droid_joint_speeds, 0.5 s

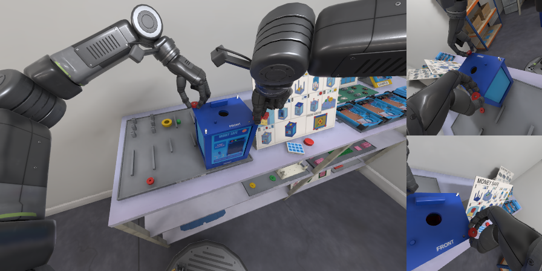R joints 139 22 -107 108 88 -87 102, 487 -64 219, 1 -1 -100, 94 -35 1, 18, tips 8 29 123, 26 59 124, 6 65 126, -10 43 56, -22 42 51. L joints 114 40 -86 81 127 -79 -48, 526 131 217, 1 -2 -100, 1 100 -2, 15, tips 26 -33 123, 24 -62 125, 5 -64 124, -10 -43 56, -22 -42 51. Torso joints 188. Base. Head 12 38. Camera 156 19 471, 67 16 -73, 20 -98 -3

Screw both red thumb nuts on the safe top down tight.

[0.00, 0.00, 0.00, 0.00, 0.00, 0.00, 0.00, 0.72, 0.012, -0.006, 0.001, -0.003, 0.017, 0.002, 0.000, 0.002, 0.001, 0.000, -0.005, 0.016, 0.000, -0.003, 0.010, 0.00, 0.00, 0.00, 0.00, 0.00, 0.00, 0.00, 0.76, -0.010, 0.011, 0.002, 0.001, -0.003, 0.000, 0.002, -0.003, 0.002, 0.000, 0.003, 0.004, 0.000, 0.000, 0.000, 0.000, 0.000, 0.000, 0.000, 0.00, 0.00]
